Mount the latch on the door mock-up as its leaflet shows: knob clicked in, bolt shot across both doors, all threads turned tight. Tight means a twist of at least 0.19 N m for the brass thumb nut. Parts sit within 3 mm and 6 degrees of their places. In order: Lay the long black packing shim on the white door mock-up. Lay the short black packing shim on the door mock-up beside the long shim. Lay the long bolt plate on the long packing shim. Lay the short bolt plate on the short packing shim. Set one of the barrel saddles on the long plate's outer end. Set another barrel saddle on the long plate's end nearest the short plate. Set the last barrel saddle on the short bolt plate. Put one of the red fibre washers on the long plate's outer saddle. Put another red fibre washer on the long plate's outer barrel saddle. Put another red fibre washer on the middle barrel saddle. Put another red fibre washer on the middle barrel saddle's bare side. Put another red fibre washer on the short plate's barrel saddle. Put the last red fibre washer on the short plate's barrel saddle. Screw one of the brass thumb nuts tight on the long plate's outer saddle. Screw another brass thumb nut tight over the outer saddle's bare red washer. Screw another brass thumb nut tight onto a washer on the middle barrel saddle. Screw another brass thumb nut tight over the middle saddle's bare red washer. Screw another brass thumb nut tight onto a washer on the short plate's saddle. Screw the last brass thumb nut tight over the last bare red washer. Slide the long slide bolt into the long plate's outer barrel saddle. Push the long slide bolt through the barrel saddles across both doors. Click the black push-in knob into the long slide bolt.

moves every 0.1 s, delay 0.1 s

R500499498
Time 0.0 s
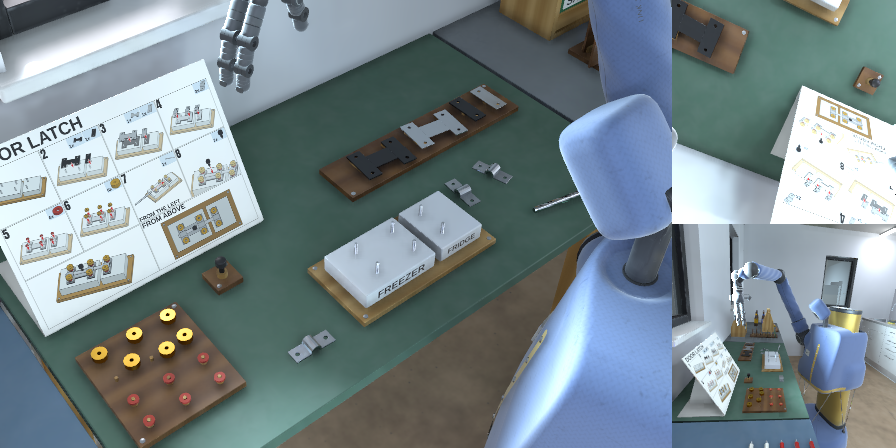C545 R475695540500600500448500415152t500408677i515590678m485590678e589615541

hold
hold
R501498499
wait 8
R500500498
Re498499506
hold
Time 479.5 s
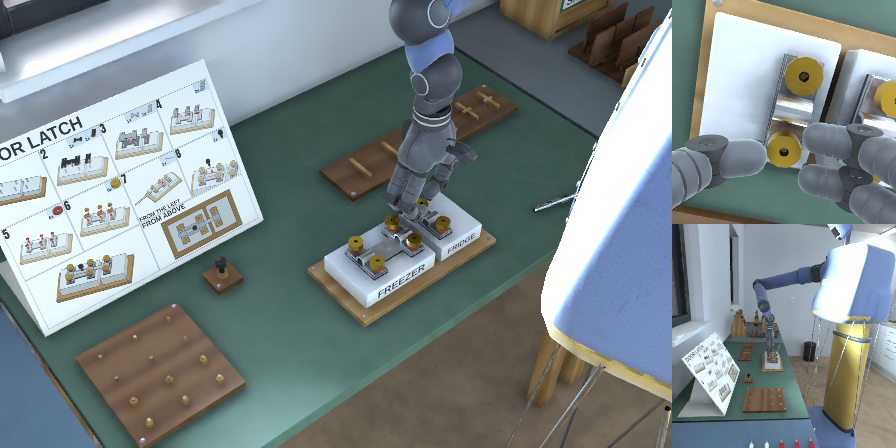C545 R538762523500600500448500414022t500477659i515521660m485521660e598634602

R500498498500451500500
R500498499501451500500
R500499499501452501500e500494501
R501499499500452501500
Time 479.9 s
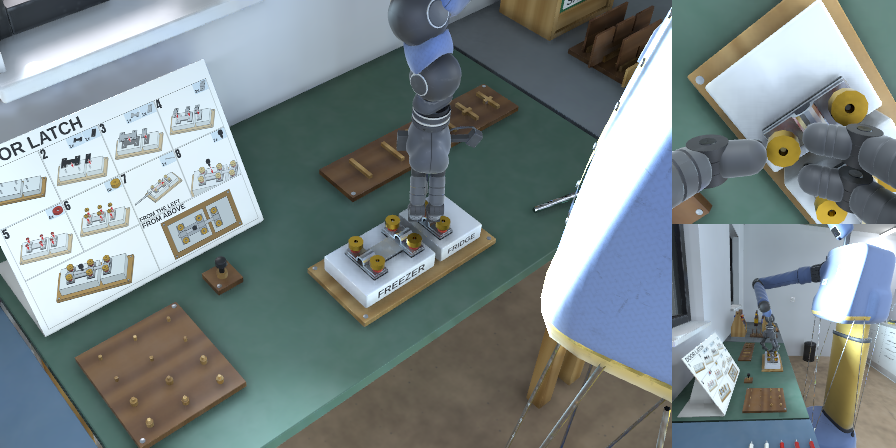C545 R538762523500600500517500401022t500477659i515521660m485521660e596632603

R501499499500451500500
R500499499500451500500t500502500i500498500m500499500e499494501
R500498498501451500500t500502499i500498499
R500498498501451500500t500502500i500498500
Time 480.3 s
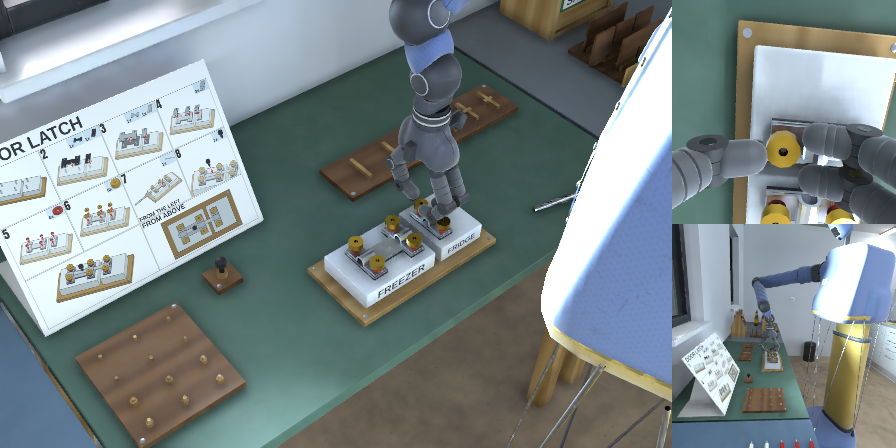C545 R538762523500600500578500437020t500478658i515520660m485520660e594629603

R501499498500452500500t500502499i500498499m500498499e501494502
R500499499500452500500t500504498i500496498m500496498
R501498499500460500500t500499500i500495500m500495500
R501498498500478500500
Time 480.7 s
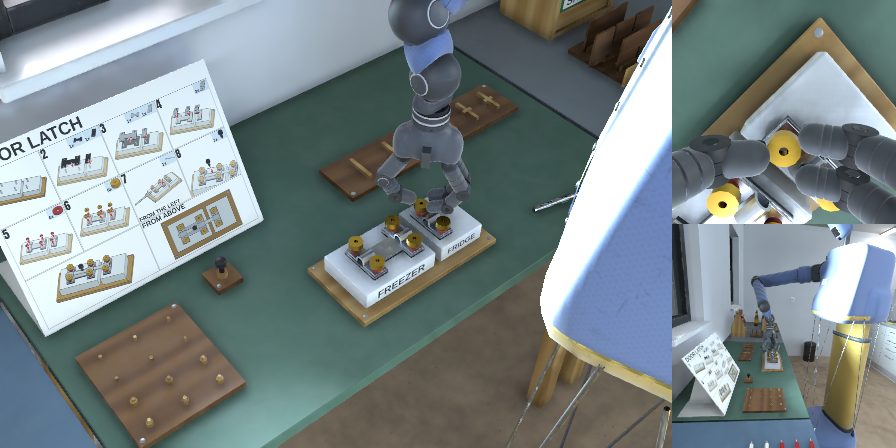C545 R538762523500600500600500498015t500479658i515517659m485517659e593627603

Ri500497501m500497501
Ri500496501m500496501
Ri500495500m500495500
Ri500501500m500495500
R499499499500508501500i500501499m500498499
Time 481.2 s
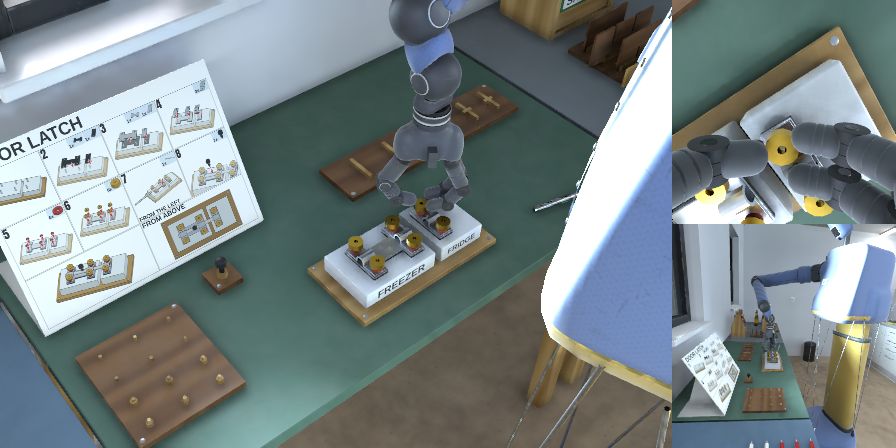C545 R539762523500600499600500504013t500478658i515513661m485513660e593627603

R499499499500523500500t500506498i500496498m500496498e505501501
R499499499500536500500t500513494i500490495m500491494
R499499499500541500500t500519490i500485492m500485491
R500499499500534500500t500519489i500484491m500483490e506502501
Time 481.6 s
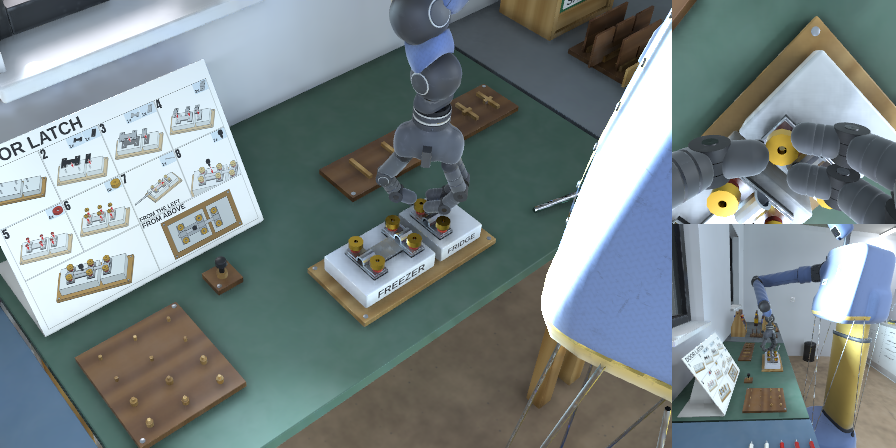C545 R538762523500600499595500468012t500479659i515514660m485513661e594629603

R500499499500518500500t500520489i500483491
Rt500520488
Rm500482489
Ri500482490
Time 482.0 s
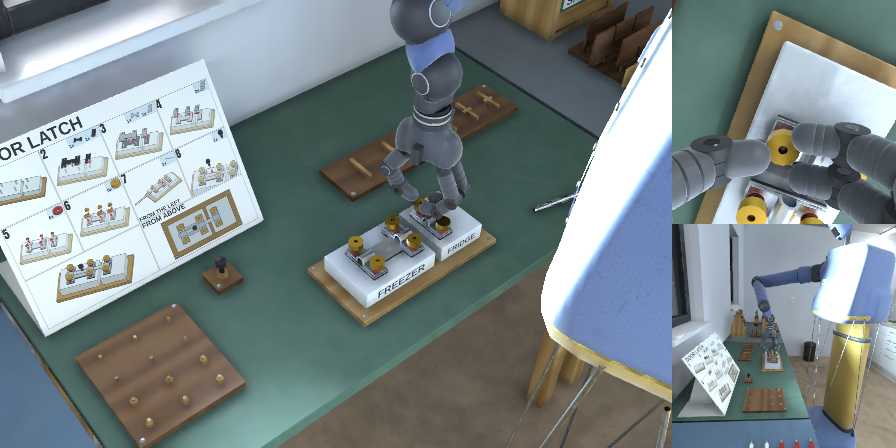C545 R538761523499600499585500447012t500480659i515514661m485514661e594628603

R501500499500509500500
R501500499500528499500
R501500499500544499500
R501500499500550500500e506506499
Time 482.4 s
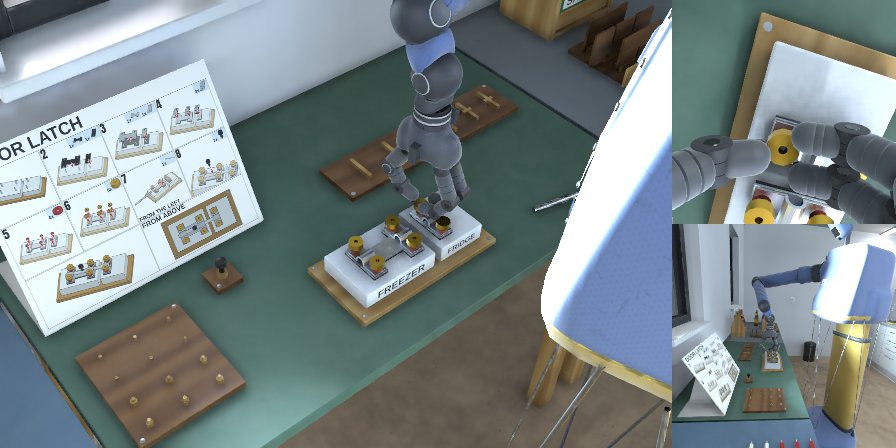C545 R538761523500600500569500427012t500480659i515514661m485514661e595630603

R501500499500547500500
R501500499500530500500
R501500499500512500500
hold
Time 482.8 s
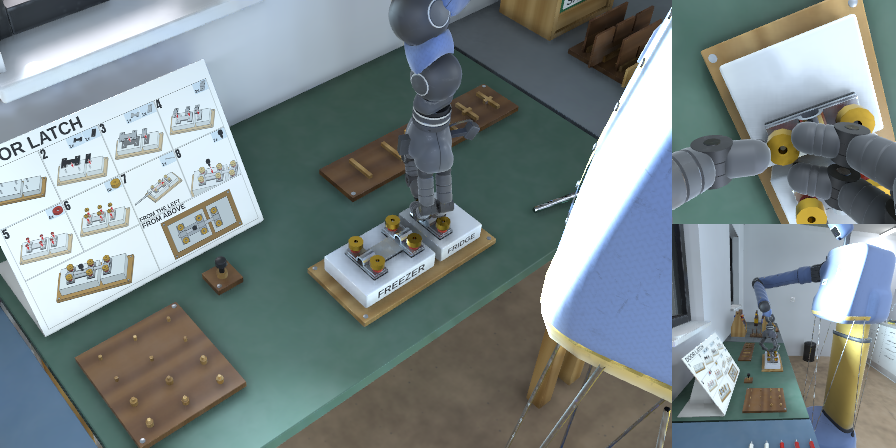C545 R538761523499600500522500402012t500479659i515514661m485514661e596631603

hold
R501500499499515500500
R501500499499531500500
R501500499500538500500e505503500
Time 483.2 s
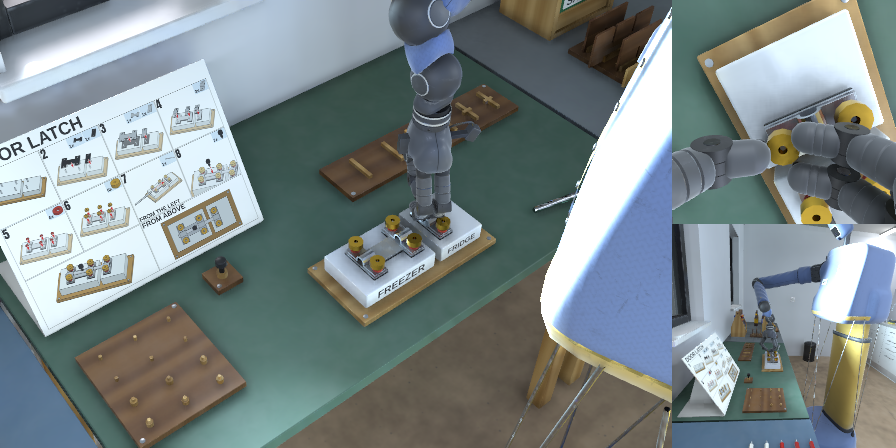C545 R538761523499600500507500400012t500480659i515514661m485514661e597632603

R501500499500536499500
R501500499500523500500
R502500499500509500500
hold
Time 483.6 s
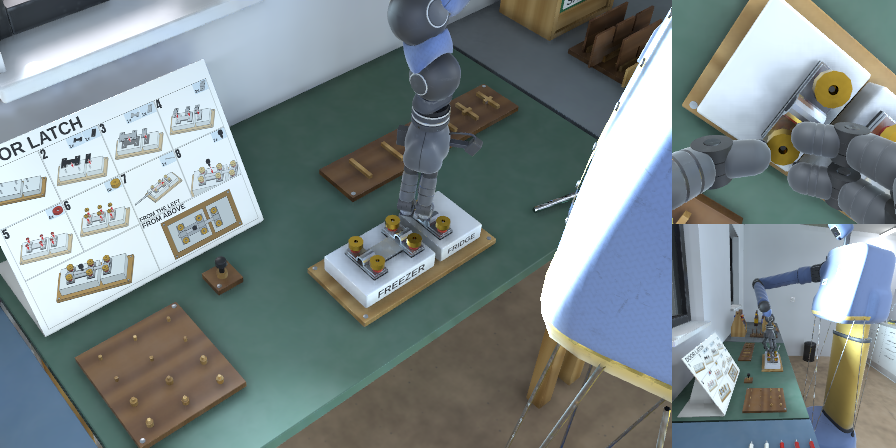C545 R538761523500600500468500405012t500480659i515514661m485514661e597633602

hold
R502500499500507500500
R502500499500513500500
R502500499500516500500
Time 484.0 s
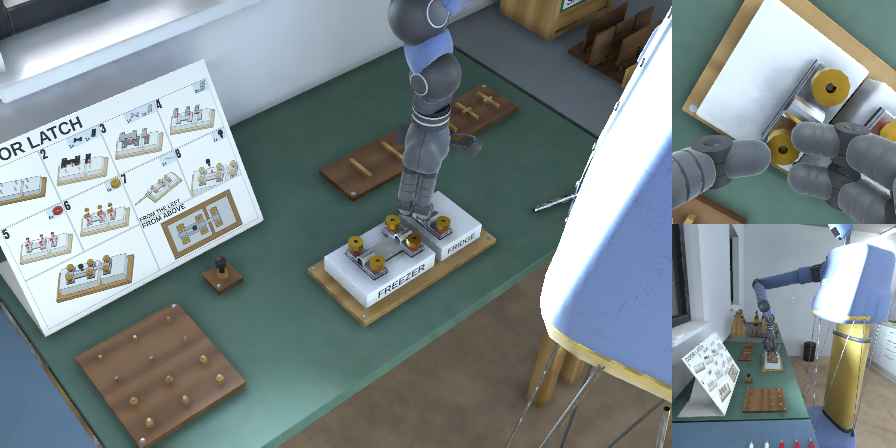C545 R538761523500600500462500408012t500480659i515514661m485514661e597633602

R502500499500515500500
R502500499500510500500
hold
hold
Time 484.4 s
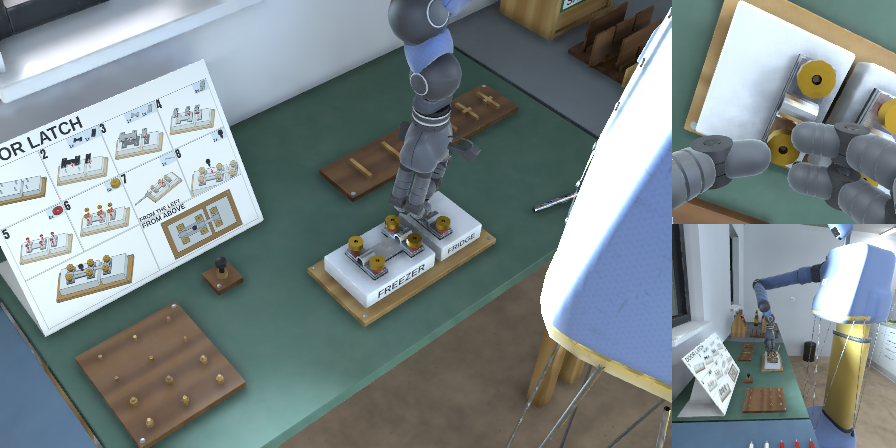C545 R538761523500600500447500415012t500480659i515514661m485514661e598634602

R500499499500500500500
hold
hold
hold
R500499499500500500500
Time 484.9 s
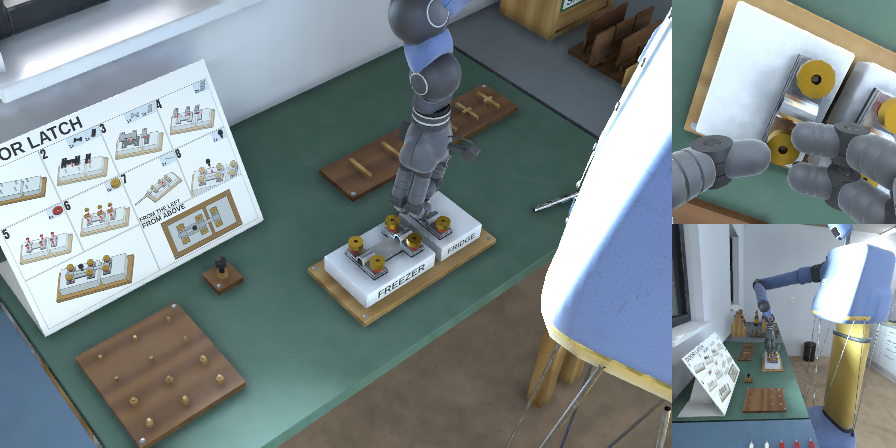C545 R538761523500600500448500415012t500480659i515514661m485514661e598634602

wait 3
Rt500518489i500483490m500483490
R501499499500501500500t500509495i500491496m500491496
R501500498500502500500t500499500i500500501m500500501
Rt500498500i500502500m500502500
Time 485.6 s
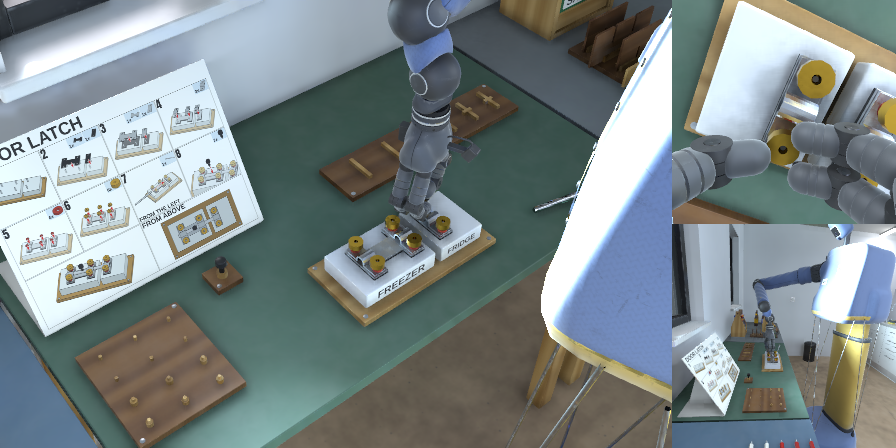C545 R538761523500600500448500415012t500479659i515514661m485514662e598634602

Rt500497500i500504500m500503500
R501499499t500496500i500505500m500505500
Rt500498500i500506500m500507499
Rt500501500m500505499
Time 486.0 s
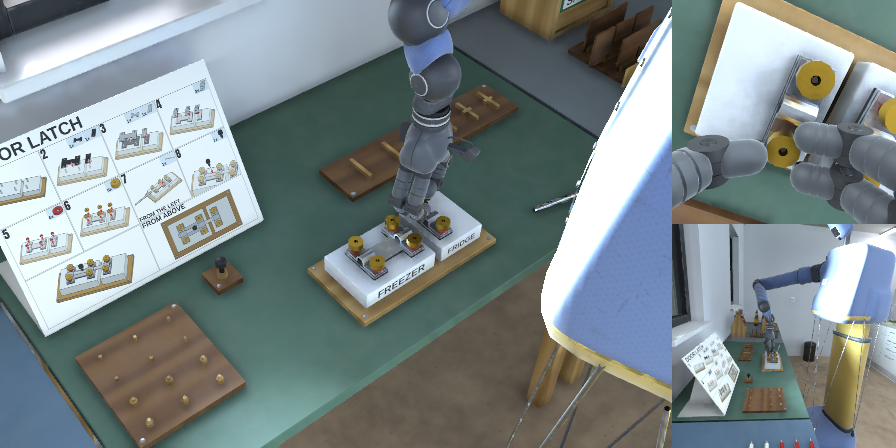C545 R538762523500600500447500415019t500476659i515517661m485517662e598634602

hold
R501498498t500501499i500502499
R503492499
R507485501500499500500
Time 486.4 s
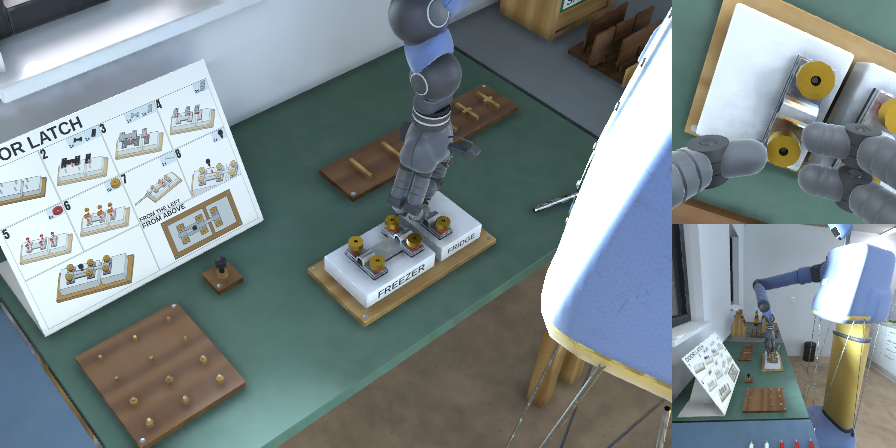C545 R538761523500600500447500415021t500477659i515521660m485521661e598634603

R520484505500496500500
R534487509501491500500
R546491512501486500500
R551494514500482500500e563487506
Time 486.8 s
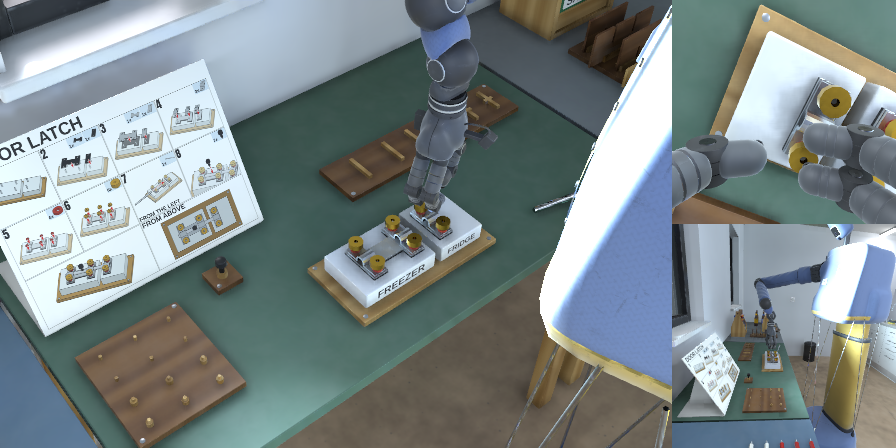C545 R549756526500600500455500411022t500477658i515522660m485521661e613630605

R554496514500480500500
R553497515500479500500
R554500515500479499500
R554502515501479499500
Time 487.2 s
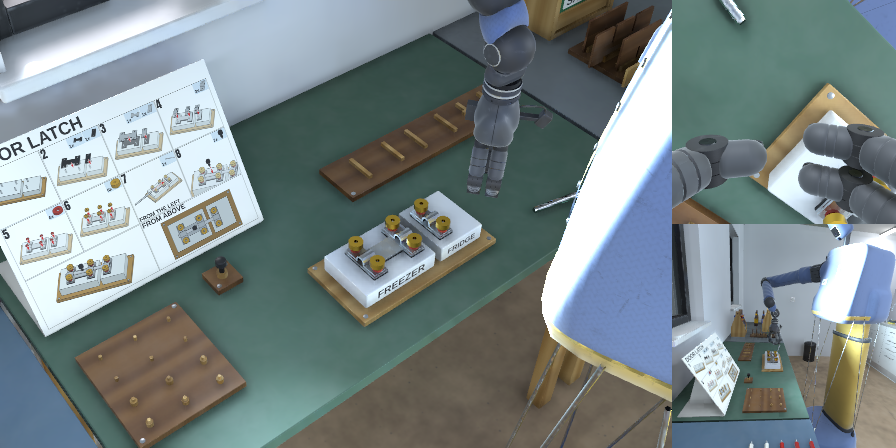C545 R571755533499600500483500401022t500477658i515522660m485521661e642625605

R553507514501479500500
R551511514500479500500
R546518513500479500500
R539524510500479500500
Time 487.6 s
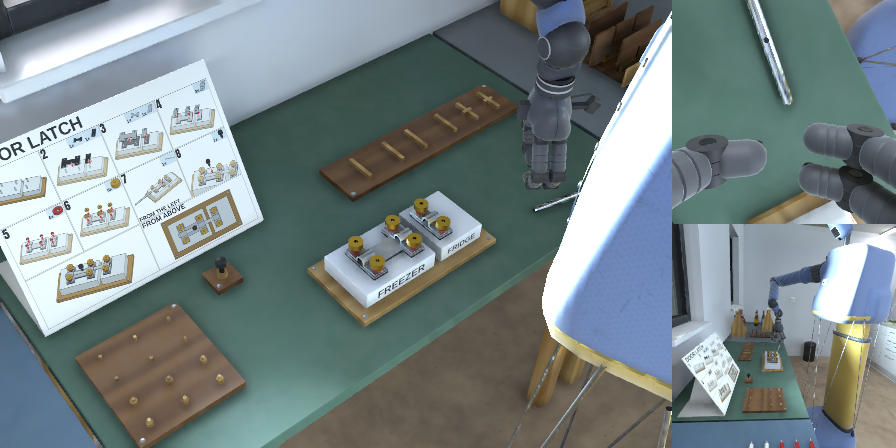C545 R593759539500600500513500401022t500477658i515522660m485521661e669620599

R527528507500480500500
R515526504500483500500e507501496
R507521501501488500500e499503500
R502514500501492501500e498503499
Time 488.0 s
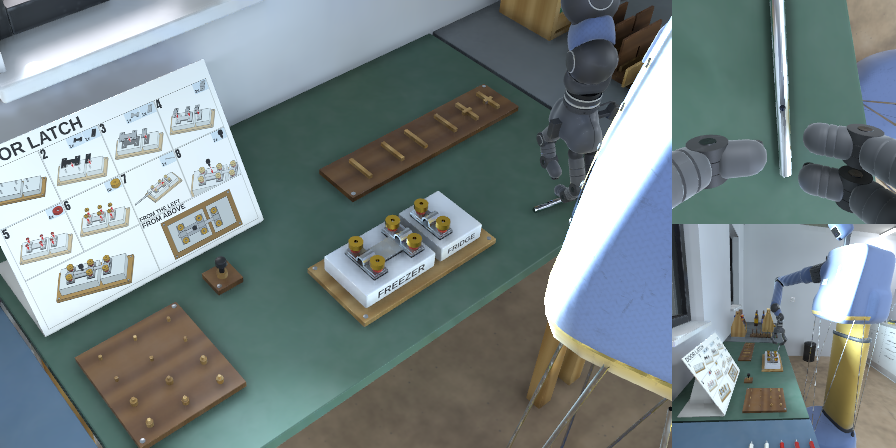C545 R603770542501600500539500408022t500477658i515522660m485521661e673621598

R501507499
R501501498500499500500
hold
hold
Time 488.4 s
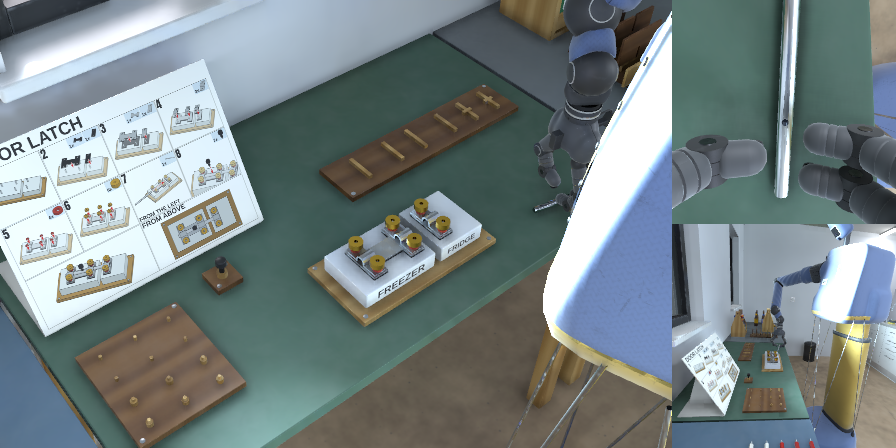C545 R604773542500600500544500410022t500477658i515522660m485521661e673621598

R500501498
R500504498
R500508499
R500509499500499500500
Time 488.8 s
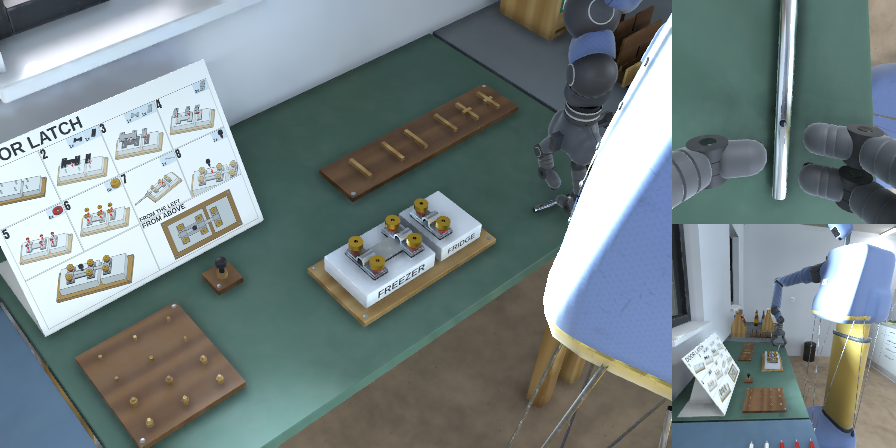C545 R604775542500600500544500410022t500477658i515522660m485521661e672623598

R500509499
R500507499
R500504499
R500502498
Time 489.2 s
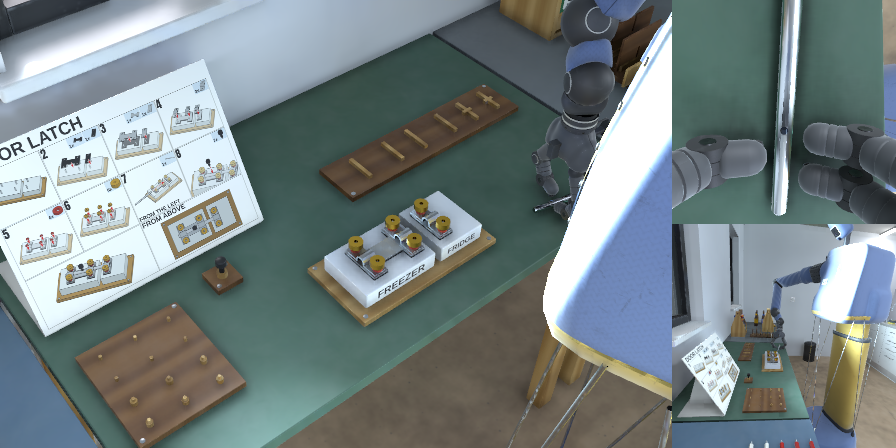C545 R603779542500600500544500410022t500477658i515522660m485521661e670624598

hold
hold
Rt500504500i500496500m500495499
Rt500505500i500495500m500494499
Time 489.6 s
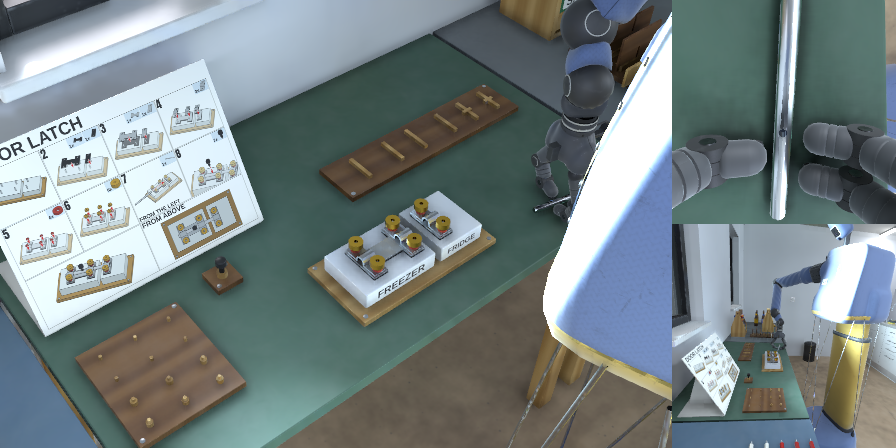C545 R603779542500600500544500410021t500478658i515521660m485521661e670625598

hold
Rt500504500i500495500m500495500
Ri500495500m500495500
Rt500503500i500495500m500495500
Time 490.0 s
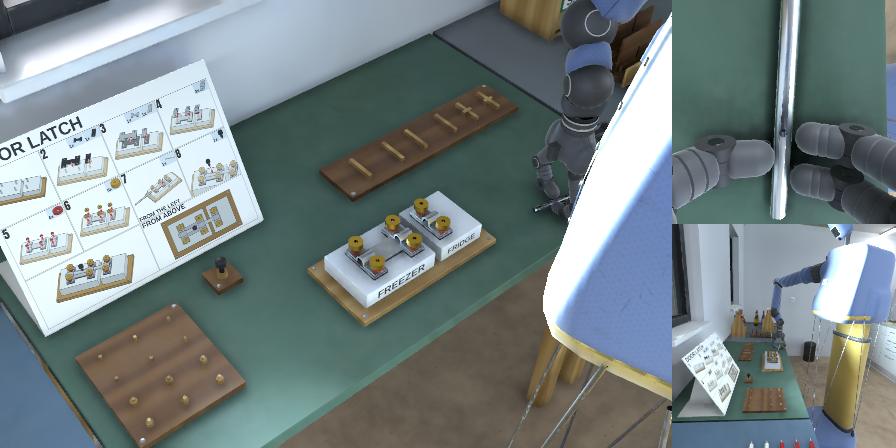C545 R603779542500600500544500410009t500483658i515515660m485514660e670625599

Rt500503500i500495500m500495500
Rt500499500i500495500m500501500
Rt500502499i500498499m500498499
Rt500509495i500494496m500493496
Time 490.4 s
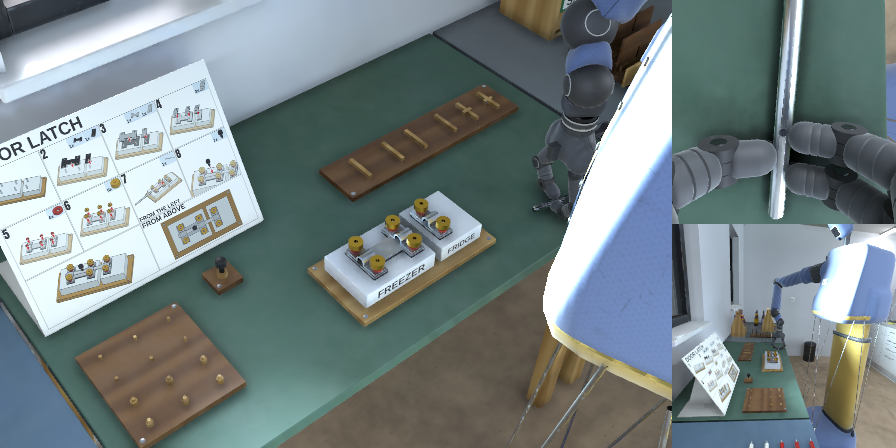C545 R603779542500600500544500410006t500483659i515512661m485512660e670624598

Rt500516491i500489493m500487493
Rt500514492i500490494m500489494
Ri500489494m500488494
Rt500514492
Rt500514491m500487493
Rt500515491i500488493
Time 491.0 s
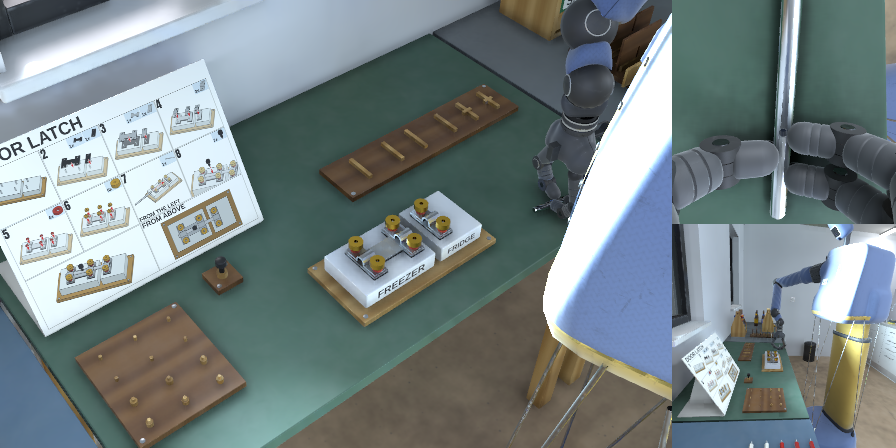C545 R603779542500600500544500410004t500485658i515511660m485511660e670624598

hold
R500498499
R500490499t500516490i500487492m500486492
R500480499
R499466498
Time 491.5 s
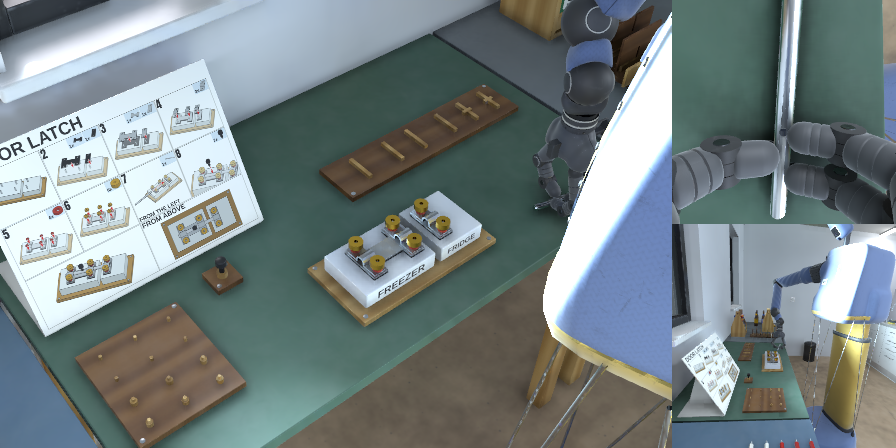C545 R603776542500600500544500410004t500485658i515511660m485511660e672623598

R495456495t500516489i500486492m500485491
R483452488500499500500
R471457481e476497509
R459467475500498499500
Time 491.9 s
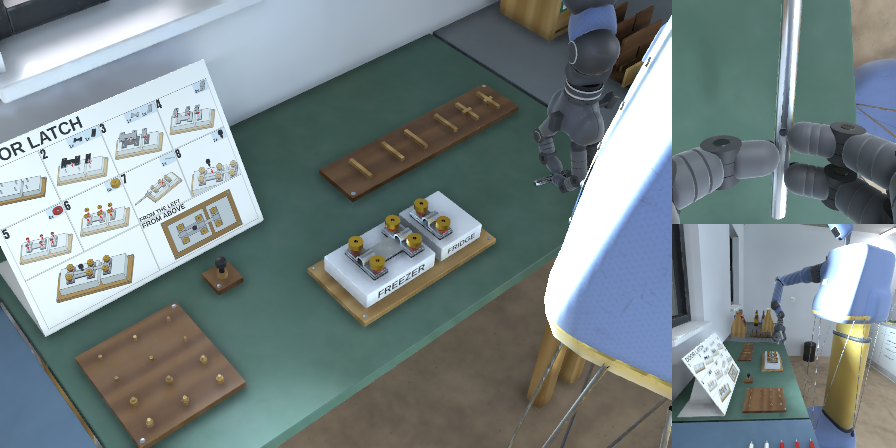C545 R597758538499600500545500411004t500485658i515511660m485511660e671619599

R452478472500498499500
R451487470500497499500
R453492470500497499500
R454496469
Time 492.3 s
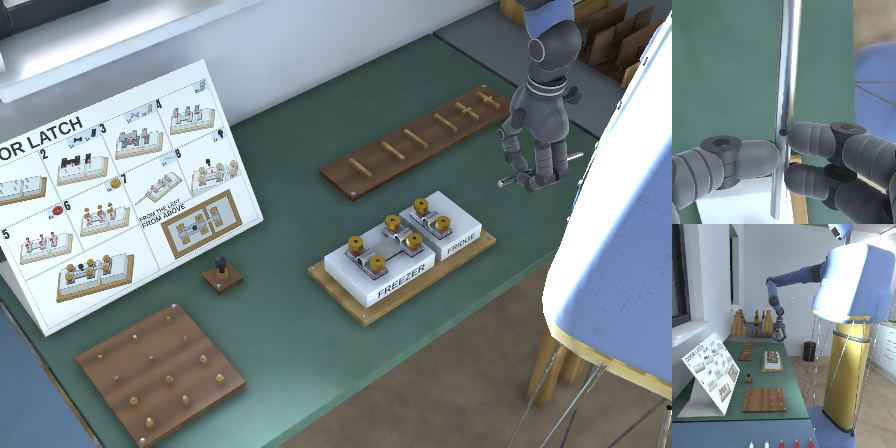C545 R577752527500600500548500412004t500485658i515511660m485511660e640626605

R453497469500498500500
R451498469500497500500
R450498469500497500500
R450499468500497500500e426508488
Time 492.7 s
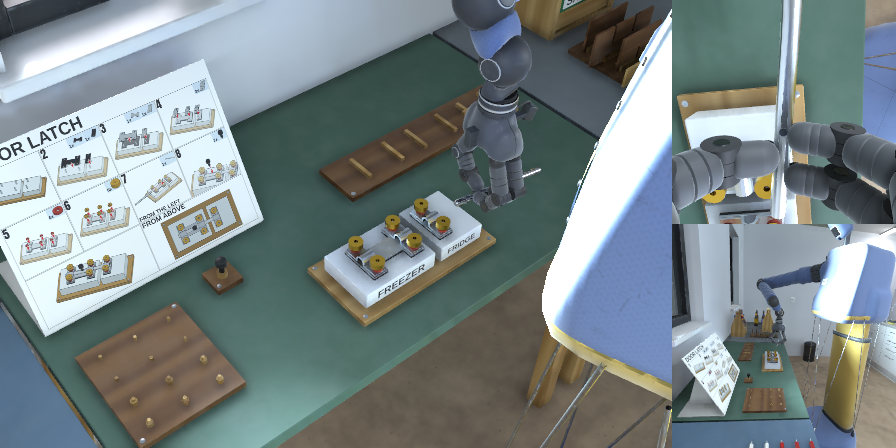C545 R557751514500600499551499414004t500485658i515511660m485511660e606633604

R450499468501497500500
R449498468501497500500
R450498468500498500500
R451498469500498500500e440495478
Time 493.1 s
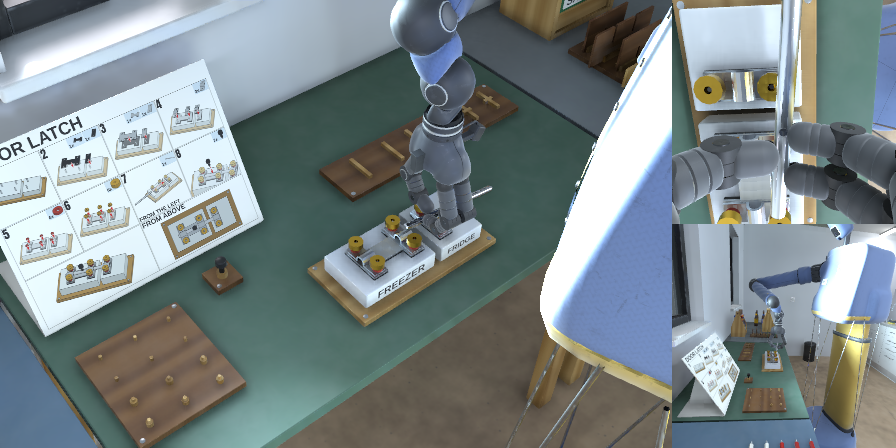C545 R535751502500600500555500416004t500485658i515511660m485511660e575636596

R451498469500497500500e434479475
R449498468500497501500e436476472
R449499468500497501500e448489472
R450500468e456500471
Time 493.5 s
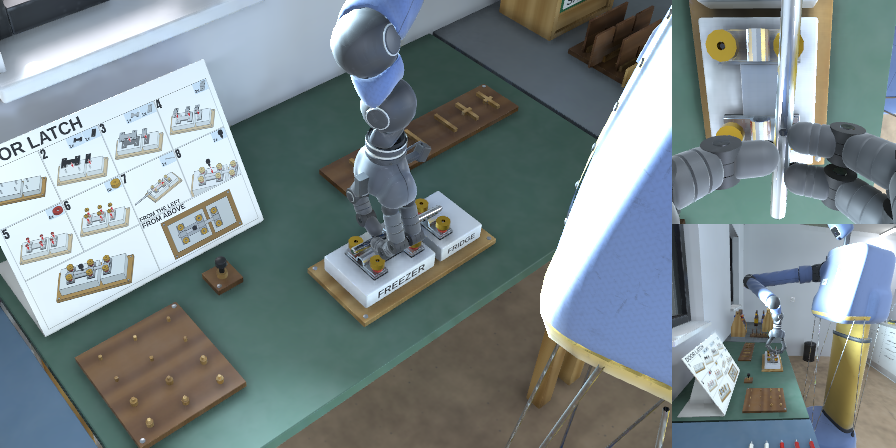C545 R513752489500600500558500419004t500485658i515511660m485511660e547629583

R451502469500498500500e458498471
R453507470500497500500e455488467
R455512472500497500500e460493467
R464517477500497501500e473506473
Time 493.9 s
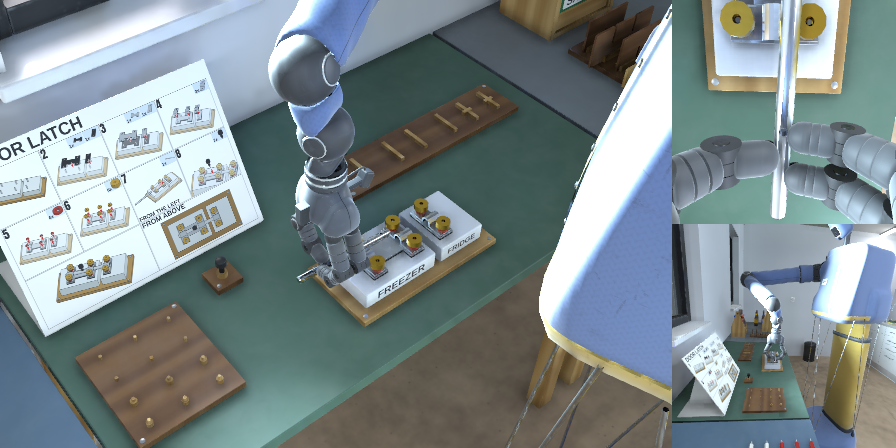C545 R493755477501600500561500421004t500485658i515511660m485511660e527626568

R476522484500498501500e486515483
R487521491
R495517496500499501500
R500509499
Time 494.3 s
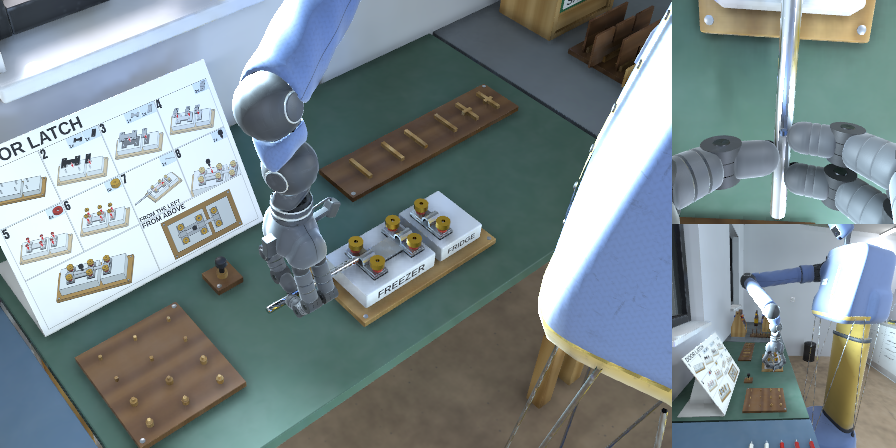C545 R486764472501600500563500422004t500485658i515511660m485511660e523632562

hold
R501499499
hold
hold
R501499500
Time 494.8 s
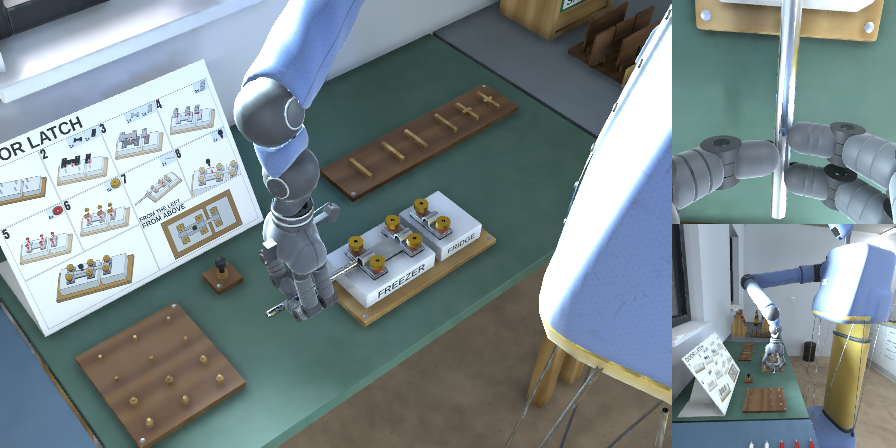C545 R486765472500600500563500422004t500485658i515511660m485511660e523633562

R502500500
R504500501
R505499502
R505498503
